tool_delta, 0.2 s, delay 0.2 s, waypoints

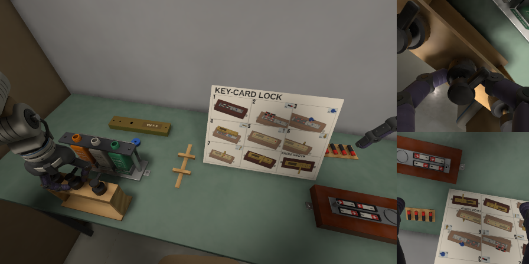R 371 258 198, 0 100 0, -100 0 5, 126, tips 0 -74 146, 0 74 147. L -344 480 231, 0 100 0, 84 0 54, 26, tips 0 21 145, 0 -22 146. Base. Head 3 49. Camera 633, 0 75 66, 100 0 0

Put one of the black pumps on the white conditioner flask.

R500500500500500500500 L500500464499501500486t500484495i500524491 B500500500
